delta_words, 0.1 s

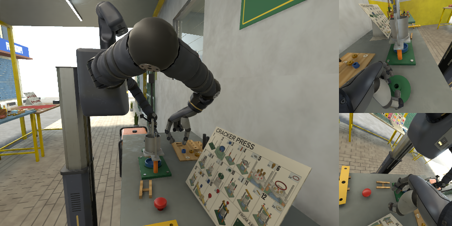R 34 214 625, 0 100 0, -90 0 43, 32, tips 15 23 125, 24 70 125, 7 70 126, -10 40 66, -21 39 59. L -140 424 1122, -37 88 -29, -62 0 78, 26, tips 16 -18 106, 16 -75 107, 6 -44 74, -9 -40 66, -21 -39 59. Base. Camera 466, 0 17 98, 100 -1 0

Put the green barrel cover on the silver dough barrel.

R away 1 tipaway 0 close 1t500500500i500500500r500500500l500500499 L left 2 down 5 tipaway 0 open 1t500501500i500500500m500500500r500500500l500500500 B500500500
